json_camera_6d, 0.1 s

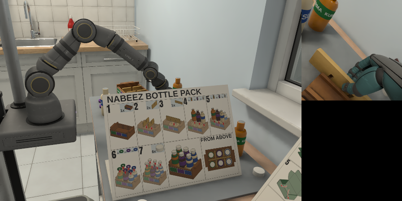R 95 29 1165, -3 92 40, 96 -8 26, 8, tips 13 30 105, 18 51 105, 4 49 105. Base. Camera 540, 2 -92 -39
{"arm": {"position": [0.095, 0.029, 1.165], "rotation": [-0.268, -0.389, 0.881, 0.963, -0.084, 0.256], "gripper": 0.008, "thumb": [0.013, 0.030, 0.105], "index": [0.018, 0.051, 0.105], "middle": [0.004, 0.049, 0.105]}, "base": [0.000, 0.000, 0.000]}

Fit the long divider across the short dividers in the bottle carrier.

{"arm": {"position": [0.094, 0.030, 1.165], "rotation": [-0.269, -0.389, 0.881, 0.963, -0.084, 0.257], "gripper": 0.000, "thumb": [0.013, 0.033, 0.104], "index": [0.018, 0.047, 0.105], "middle": [0.004, 0.047, 0.105]}, "base": [0.000, 0.000, 0.000]}
